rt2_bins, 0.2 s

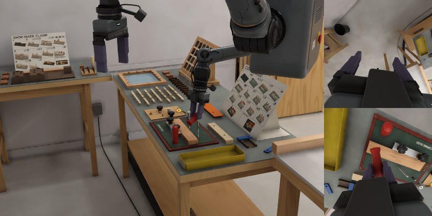R 451 -302 134, 8 14 -99, 97 -25 4, 30. L 371 466 593, 0 0 -100, 0 -100 0, 94. Base. Camera -260 1364 883, 44 -82 -36, -89 -46 -2

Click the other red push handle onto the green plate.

0 135 112 126 117 134 154 255 128 128 128 128 128 128 0 128 128 128
